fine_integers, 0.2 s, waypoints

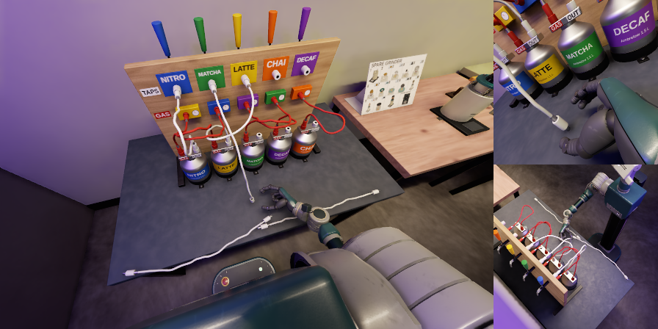R 360 -169 49, 26 89 -38, 96 -27 3, 56, tips 15 11 124, 24 82 126, 6 82 125, -10 40 66, -22 39 59. Base. Head -16 56. Camera 118 -23 721, 54 -15 -83, -28 -96 0
36004,-16918,4916,-17228,-13329,-11786,5640,1485,1096,12408,2397,8239,12560,602,8233,12506,-998,3997,6589,-2164,3933,5935,0,0,0,-2834,9777

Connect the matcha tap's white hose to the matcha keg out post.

36634,-16047,3679,-17349,-13378,-11846,5658,1521,1131,12407,2380,8273,12554,629,8274,12501,-1007,3995,6465,-2093,3963,5852,57,5,11,-2828,9774
